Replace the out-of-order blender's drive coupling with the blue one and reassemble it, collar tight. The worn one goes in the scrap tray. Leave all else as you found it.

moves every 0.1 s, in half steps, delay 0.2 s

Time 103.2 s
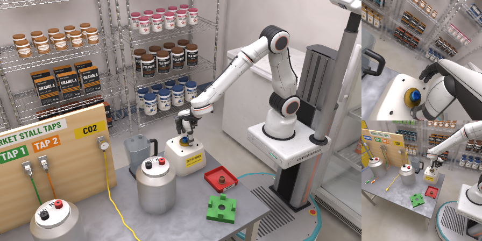C535 R502745569500600500465500594092t519506676i534619678m509620678r486557594l470555584e596618569

R493498498t503506500
Rt501506500
hold
R500498503t499505500
R481498509t498506500
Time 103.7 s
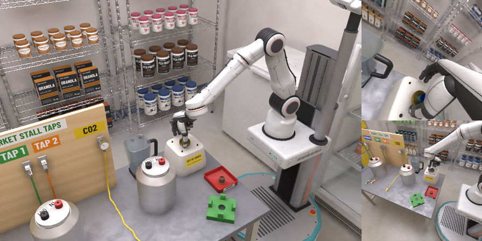C535 R498745567500600500465500594088t524510677i534619678m509620678r486557594l470555584e593620568

R464498518
R462500530t497507500
R474500542t497507500
R492500549t496506500
R507500551t495505500
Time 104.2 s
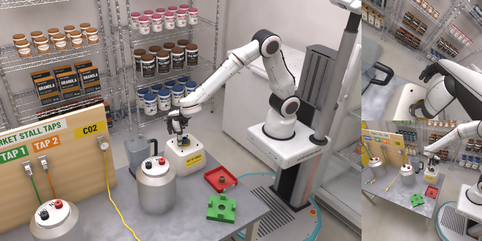C535 R491744573500600499465501594084t524514677i534619678m509620678r486557594l470555584e589621569

R526500544t494502500
R539500535
R548500521t495496499
R549500505t496495499
R548498487t497493500
